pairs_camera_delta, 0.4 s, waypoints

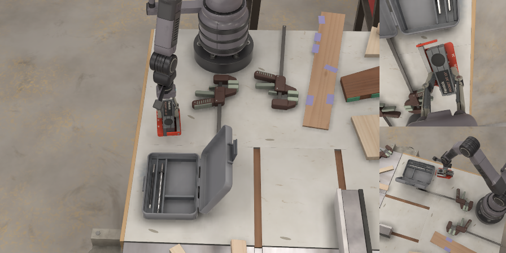R -64 -42 1854, 3 66 75, -100 7 -2, 34. Camera 1476, -3 -66 -75

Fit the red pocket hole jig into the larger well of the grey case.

position x=+35 y=+117 z=-92 rotation rx=+0.1 ry=+3.6 rz=+4.1 grip=-11
